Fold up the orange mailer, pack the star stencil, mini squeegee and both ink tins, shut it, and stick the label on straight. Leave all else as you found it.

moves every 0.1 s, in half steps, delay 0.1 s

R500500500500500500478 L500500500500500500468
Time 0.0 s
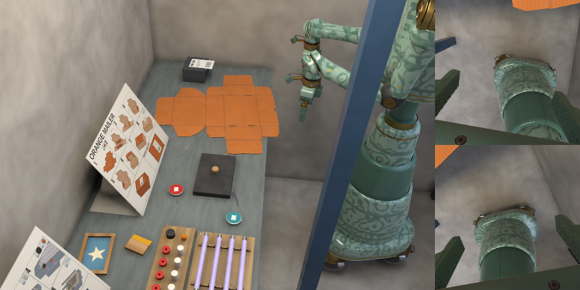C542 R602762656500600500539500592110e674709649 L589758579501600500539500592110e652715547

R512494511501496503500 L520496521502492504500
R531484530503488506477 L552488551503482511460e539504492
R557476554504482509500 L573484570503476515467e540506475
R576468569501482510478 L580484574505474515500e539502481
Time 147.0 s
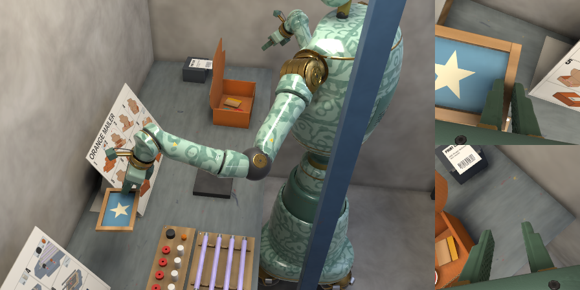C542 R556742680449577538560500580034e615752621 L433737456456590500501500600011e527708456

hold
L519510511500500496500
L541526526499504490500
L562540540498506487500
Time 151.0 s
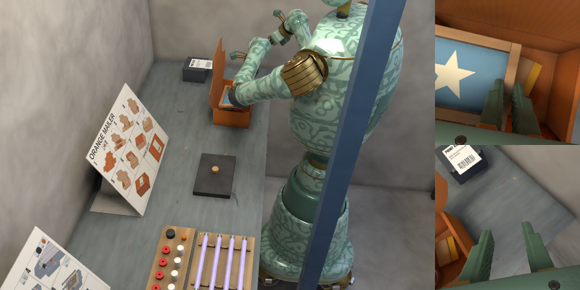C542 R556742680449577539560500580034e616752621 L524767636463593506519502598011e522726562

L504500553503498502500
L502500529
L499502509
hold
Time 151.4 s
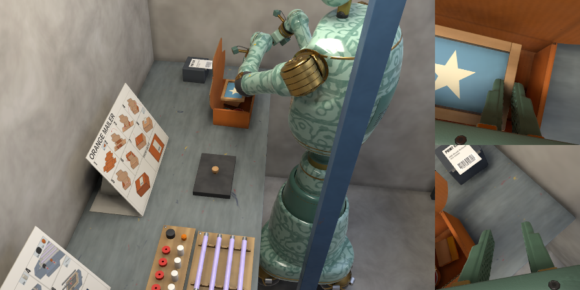C542 R556742680449577538560500580034e616752621 L525767646461592507517500598011e528720572

hold
hold
hold
L500520500
L500542500
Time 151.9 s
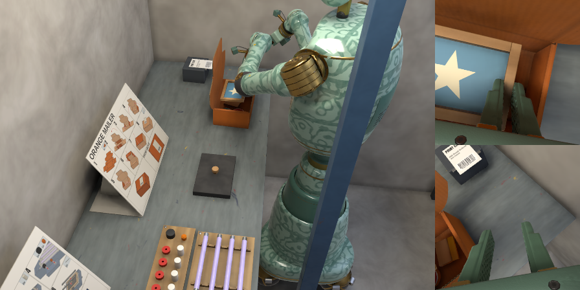C542 R556742680449577538560500580034e616752621 L524767646462592507517500598011e529721572

L501554498
L501560498
L500564500
L502562501
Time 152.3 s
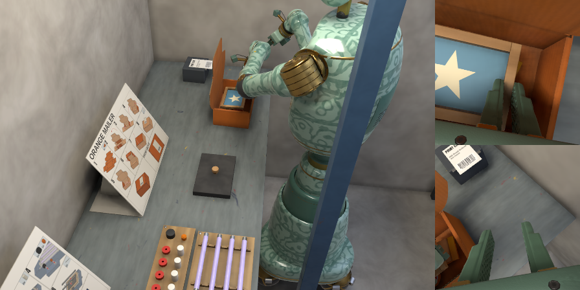C542 R556742680449577538560500580034e616752621 L524778646461592506517500599011e531723572

L503546499
L501528498
L500512500
L500502500500500500513
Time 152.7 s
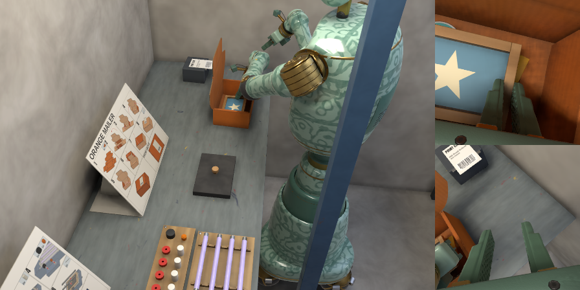C542 R556742680449577538560500580034e616752621 L525789646462592507517500598011e534724572

hold
hold
hold
L500496500
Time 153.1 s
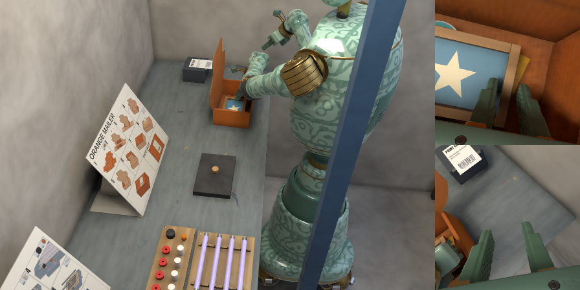C542 R556742680449577538560500580034e616752621 L525789646462592507517500598024e534724572

L500470500e485492498
L500440500e475488495
L499412497e475486495
L502396489499500497508e474488492
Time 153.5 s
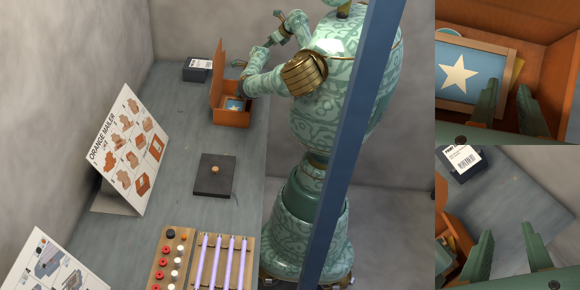C542 R556742680449577538560500580034e616752621 L525780646462592507517500598024e531723572

L500408461498506492500e462502469
L497434429495510485512e454518448
L497462425494510483500
L498484439495510485500
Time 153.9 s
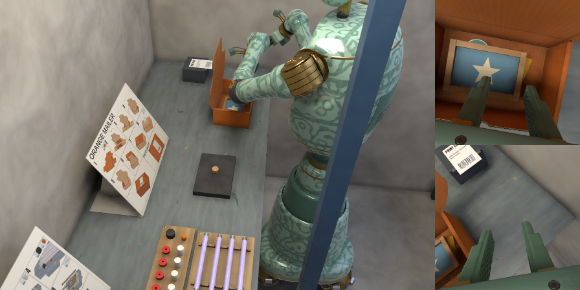C542 R556742680449577538560500580034e616752621 L524762635470595508523499597040e523724565

L498496467496506491500
hold
L501500498
hold
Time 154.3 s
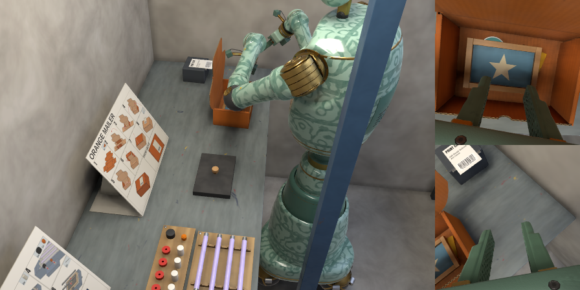C542 R556742680449577538560500580034e616752621 L524761630475597507527499596040e518726558

hold
hold
Re515502513
Re524504523
hold
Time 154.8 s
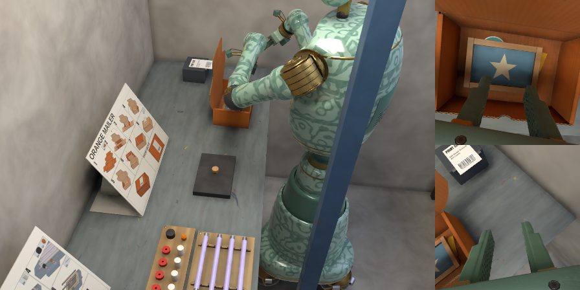C542 R556742680449577539561500580034e617752622 L524761629475597507526500596040e518726558

hold
hold
B499499502
L500500500 B495495508
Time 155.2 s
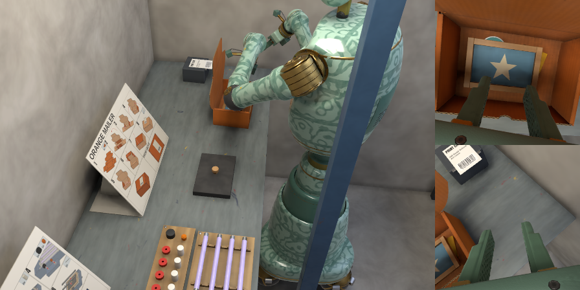C542 R556742680449577538560500580034e619752624 L524761629475597507526500597040e519726558

B489488518
B483481527
B478476535
B475472541
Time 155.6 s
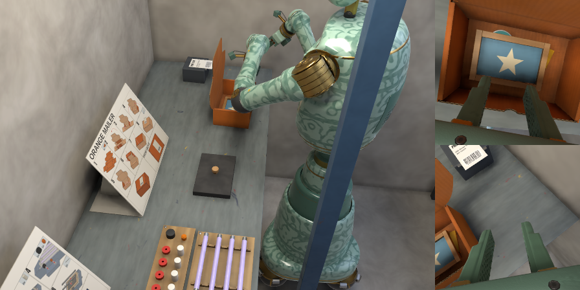C542 R557742678446577534554500584034e624752626 L529761624475597505519500598040e529726553

B473469545
B472468546
B472468545
B473470543
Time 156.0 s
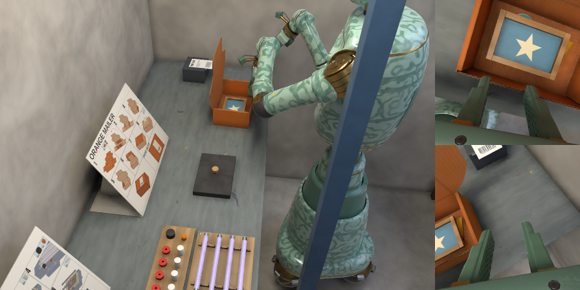C542 R558742674442577527543500590034e630752630 L538761618474597502506500600040e544726548

B477474538
B482480530
B487486521
B492492511
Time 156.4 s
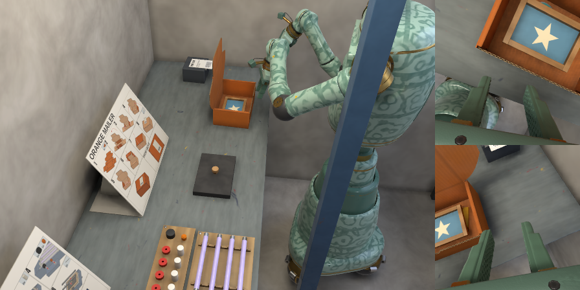C542 R560742671440577521533500594034e636752636 L546761613474597499496500600040e560726544

hold
hold
hold
R465494505500480504503 L478486485502528501500
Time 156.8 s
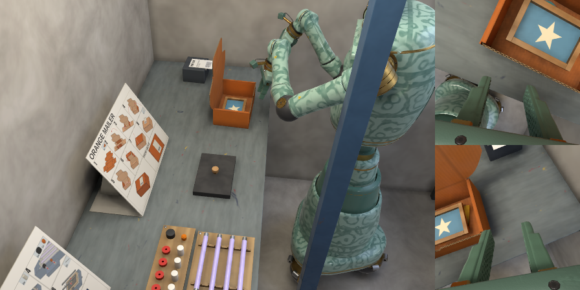C542 R560742671439577520532500595034e638752637 L546761612474597499495500600040e563726543

R429488512499460509506 L456472468502558501500
R403486516498454511500 L438466455501566503500
R391484518497454512503 L430462450502566504500
R387482520497454512500 L429458447503566502500
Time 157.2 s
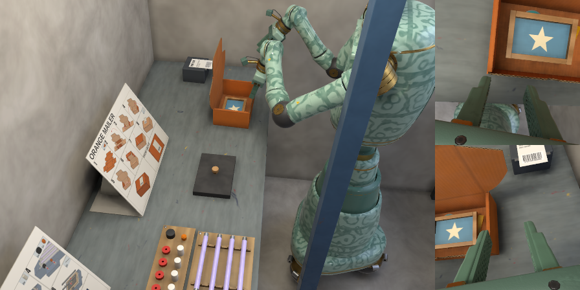C542 R544740674432573502505502600043e631749648 L536755605475596511535498594040e559725533

R389484521497454512504e430448554 L429458447502566501500e482482439
R392498523498454515500e429442542 L428458449501566503500e486482453
R398514524498454515503e434438538 L427458451501568503500e484476463
R423524518499456513500 L424460460502568501500e480470482
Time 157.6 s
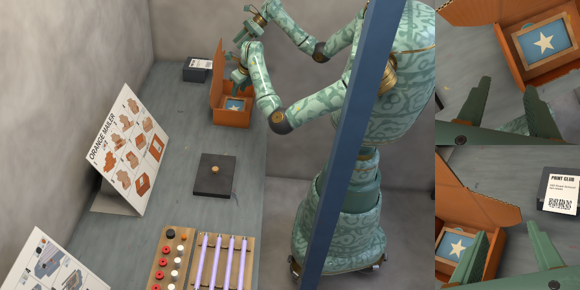C542 R519739679430567475469503595050e616738661 L520745594483595525576497565040e555721519

R452526511499458513500 L418464474503566502500e479466504
R478516506499474509500 L421478493502566504500e480464535
R495504501 L428492514501566505500
L442498520501566505500
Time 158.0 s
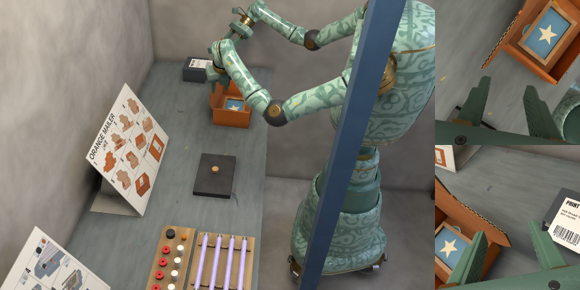C542 R510744681434562457446501584050e606726667 L502739590497594533598497519040e550713521

L457502519502562504500
R500500500 L477502512501538503500
hold
L500500500
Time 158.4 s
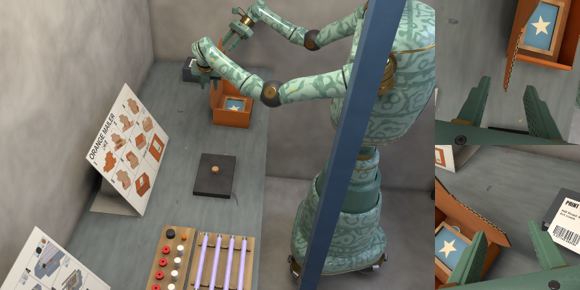C542 R510744681434562458447500585050e606726667 L494740594508594534598498483040e547703533

L500500500499500502500
L500500500
R500504500 L501504503499500502495
R500526496 L503524511500500500500
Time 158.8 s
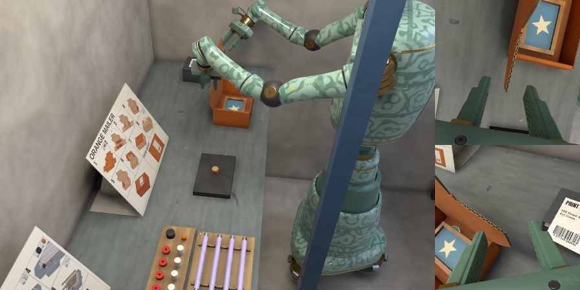C542 R510744681434562458447500585050e606726667 L494740594507594534598499482038e547703533

R501548491500498500500 L504546521501500498495
R500558488499496497500 L504556525
R504556489499498497488 L505552524500502500470
R524534486 L504530514
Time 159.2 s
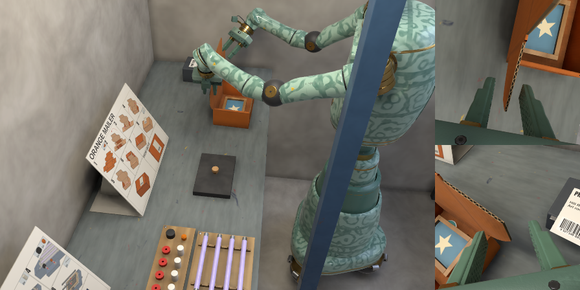C542 R510756679436563456445502583042e607728665 L495751599508594534598498482003e549705538

R546510480502500501482 L501508503
R549500471
R540500463 L502508501498494499500
R521500471498498499500 L511508502498468499500
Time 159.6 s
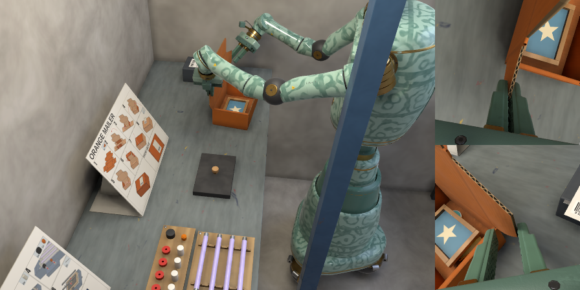C542 R519757674435563458446500584025e615736662 L495751599508594534598498482002e549705539

R505500484498498499475 L524508502499440502500
R499500495498498499500 L529508505500430500500
L529508505501428498500
L527508509499426497500
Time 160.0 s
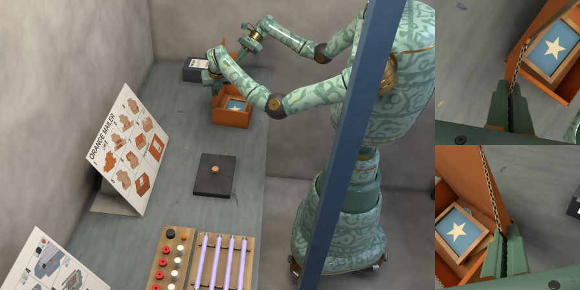C542 R521757671436562456444501583003e618739661 L501751600490594533595499532002e553716530

L525508510499432497500
Re504500509 L513506505499458497500
Re511498520 L504506500
R501500503501506498500e518500524 L501506498498492499500
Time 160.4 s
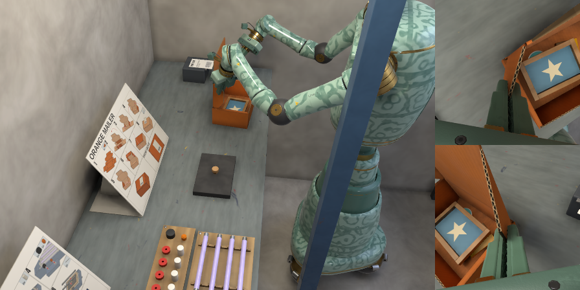C542 R521757671436562455444501583003e618739661 L504751602481594528580499560002e555719530

R506502490501532498500 L509506505498470499500
R513502473501562498500 L515506513498442499500
R514502464501574498500 L517506519498430499500
R507502460501574498500e524538382 L513506521499428497500
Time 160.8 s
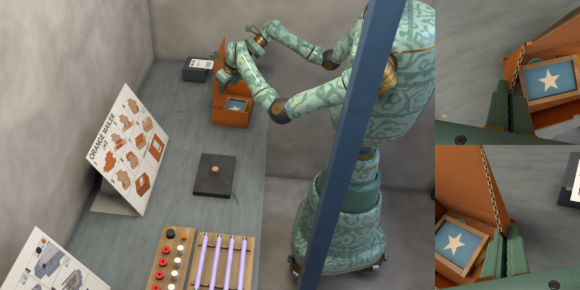C542 R523757667425563478472500596003e627745657 L506751604473594521559499581002e556720533

R500504461500574500500 L509506524499428497500
R495506460499572502500e501506390 L508506523500430500500
R502512473499548513500e529510450 L514512512502454513500
R511520488503516527500 L522518501504484525500
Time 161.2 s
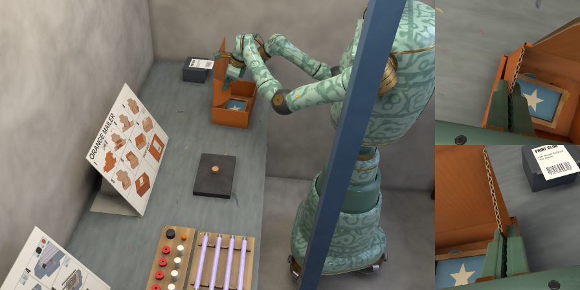C542 R523757659424561521526500597002e630750632 L509751609465594505511499599002e559720545

R518524497506500534500 L531524495504498533500
R517528498505500535500 L531526495505500535500
R514530499506500538500 L528530495506500538500
R514532499508500539500 L526532494505500540500
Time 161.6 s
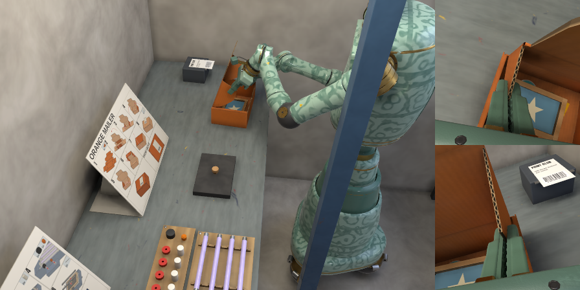C542 R527763658409532525528503596002e648754632 L515757608438578509510496599002e565731535

R515532502509494537500 L524532491503506539500
R516530505512486532500 L520530489499512534500
R511518504508490518500 L512520491497508521500
R503508502 L505508496
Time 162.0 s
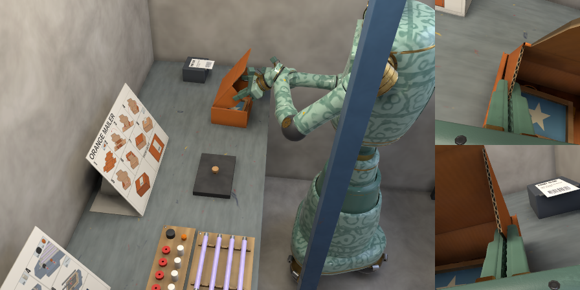C542 R530768658402508520521501598002e654755634 L519762607422560515517498599002e568735528

R500502500498500499500 L501504498498500499500
hold
hold
L500502500498498499518
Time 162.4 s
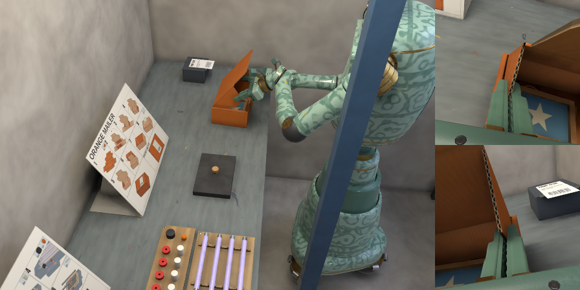C542 R530769658402507520521501598002e654755634 L520762607421559515517498598002e568735526

hold
hold
hold
L503498499
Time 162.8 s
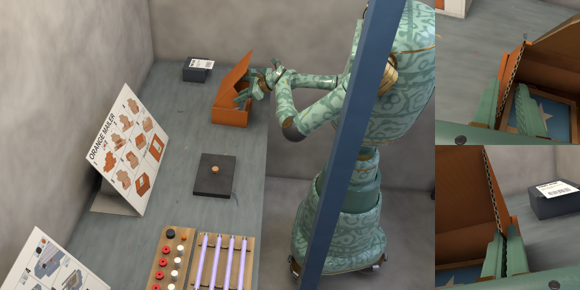C542 R530769658402508520520501598002e654755634 L520763607421560514517499599020e568735527

L522492494
L547484490500502500500e517514491
L568464486489514498500e514514483
L580446481477530496500e512512479
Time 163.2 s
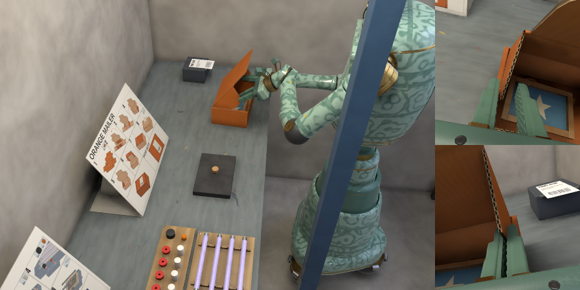C542 R530769658402508520520501598002e654755634 L529758605422561516522502598020e571738525

L563424479468542495500e499500486
L536406482462546494500e486486501
L511398502461548496500e473474531
L494398527461550496511e467464562
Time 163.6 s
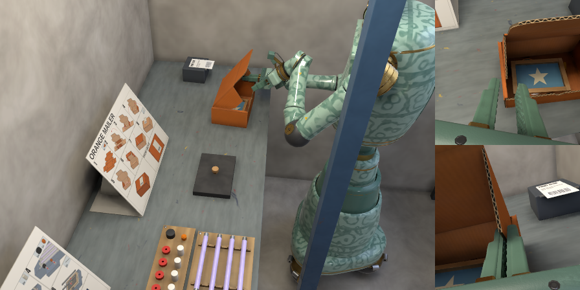C542 R530769658402508520521501598002e654755634 L539742601430567524550521584020e570737523

L479404548459548495500e462450582
L469414561461548496512
L456440572464548495500
L441468574462548494511
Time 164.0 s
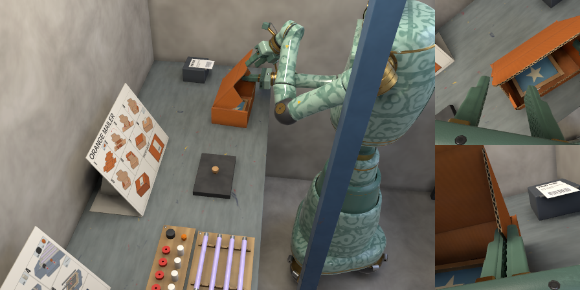C542 R530769658402508520520501598002e654755634 L534722612443577527577540550043e562726538

L434494570462550494500
L439510562464550495512
L448514551465550496500
L457512538467546497500
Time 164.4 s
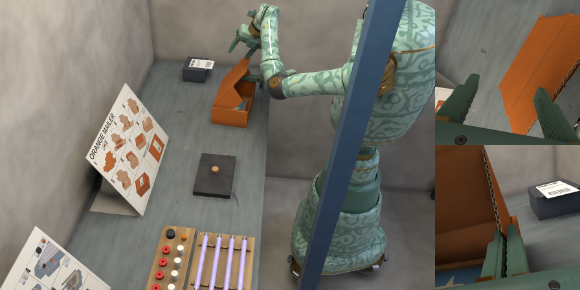C542 R530769658402508520520501598002e654755634 L519722629458588521590543499066e555705553

L475508520479530500500
hold
hold
hold
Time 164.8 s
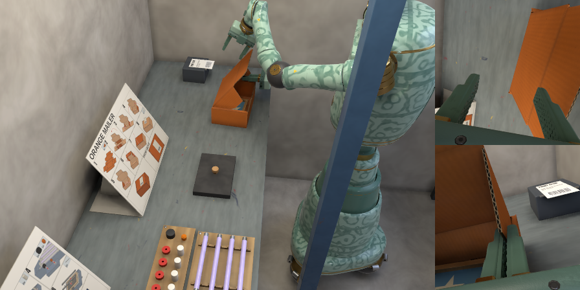C542 R530769658402508520520501598002e654755634 L516723631461590518589542483066e555700557

L519522504500502500506
L537546503500504500500
L540552498500502496500
L535550495498502492500
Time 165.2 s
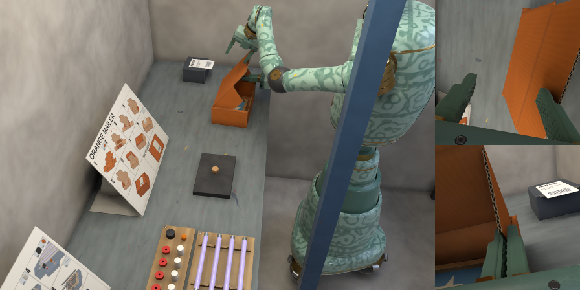C542 R530769658402508520520501598002e654755634 L522729632461590519589542482072e556705555

L525558496496500486500
L513568498497500482500
L503574499498500480500
L497572498496498479494
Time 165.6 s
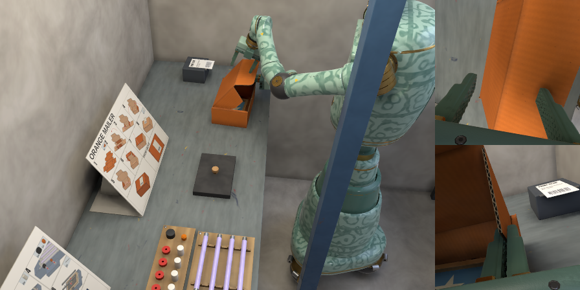C542 R530769658402508520521501598002e654755634 L526744631474595517593529480072e559711554

L482566492495498476500
L468556488495500476480
L467542490498500496500
L472528496503500518485
